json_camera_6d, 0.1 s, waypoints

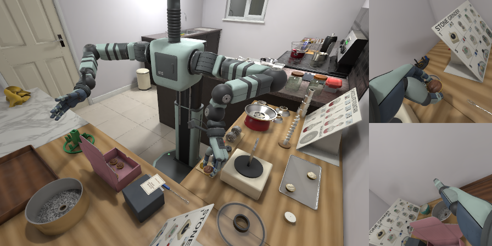R -409 -63 650, 68 51 -52, -73 47 -50, 24, tips 47 87 62, 22 119 83, 4 128 86, -15 121 82. L 85 163 586, -33 87 35, -47 -48 74, 18, tips 13 -17 105, 13 -58 106, 6 -37 57, -8 -35 51. Base. Camera 651, 2 -81 -58
{"right": {"position": [-0.409, -0.063, 0.650], "rotation": [0.011, -0.716, -0.698, -0.729, 0.471, -0.496], "gripper": 0.024, "thumb": [0.047, 0.087, 0.062], "index": [0.022, 0.119, 0.083], "middle": [0.004, 0.128, 0.086], "ring": [-0.015, 0.121, 0.082]}, "left": {"position": [0.085, 0.163, 0.586], "rotation": [-0.816, -0.078, -0.573, -0.473, -0.478, 0.740], "gripper": 0.018, "thumb": [0.013, -0.017, 0.105], "index": [0.013, -0.058, 0.106], "middle": [0.006, -0.037, 0.057], "ring": [-0.008, -0.035, 0.051]}, "base": [0.000, 0.000, 0.000]}

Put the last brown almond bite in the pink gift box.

{"right": {"position": [-0.409, -0.063, 0.650], "rotation": [0.012, -0.716, -0.698, -0.729, 0.471, -0.497], "gripper": 0.024, "thumb": [0.047, 0.087, 0.063], "index": [0.022, 0.121, 0.081], "middle": [0.004, 0.129, 0.085], "ring": [-0.015, 0.121, 0.081]}, "left": {"position": [0.009, 0.159, 0.612], "rotation": [-0.847, -0.080, -0.525, -0.424, -0.493, 0.760], "gripper": 0.003, "thumb": [0.013, -0.023, 0.104], "index": [0.014, -0.052, 0.104], "middle": [0.006, -0.037, 0.057], "ring": [-0.008, -0.035, 0.051]}, "base": [0.000, 0.000, 0.000]}
